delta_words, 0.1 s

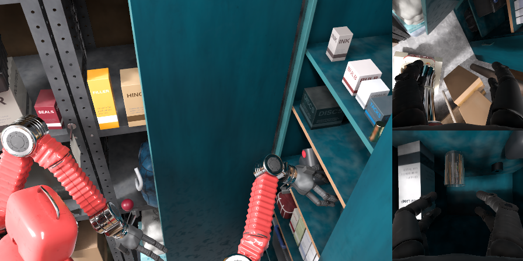R 427 1028 717, 91 41 -4, 5 1 100, 74, tips 18 -47 147, 18 44 147, -18 44 147, -18 -44 147. L -182 1227 603, 42 91 -1, 84 -39 -38, 126, tips 18 74 147, 18 -74 147, -18 -74 147, -18 74 147. Camera 2084, -1 72 69, 100 1 0

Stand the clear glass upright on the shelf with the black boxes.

R right 18 down 8 near 3 cw 1 open 4t500499500i500503500m500503500r500497500 L right 0
